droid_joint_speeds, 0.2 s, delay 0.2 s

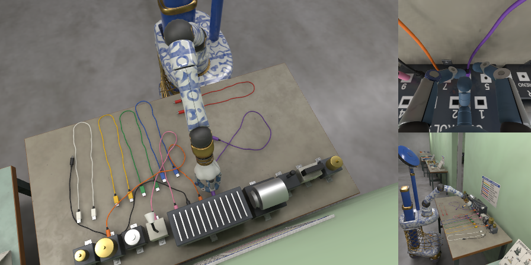R joints 36 35 27 91 -15 25 -65, 676 -149 45, 55 -1 -84, 43 86 27, 19, tips 0 -6 138, 23 13 148, 18 -10 95. Torso joints 401. Base. Camera 857 -287 1086, -37 16 -92, 34 94 2

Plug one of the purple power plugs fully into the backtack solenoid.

[0.00, 0.01, 0.00, -0.01, 0.00, 0.00, 0.00, 1.00, 0.000, 0.025, -0.017, -0.055, -0.038, -0.044, 0.000, 0.000, 0.000, 0.000, 0.000, 0.000, 0.00]
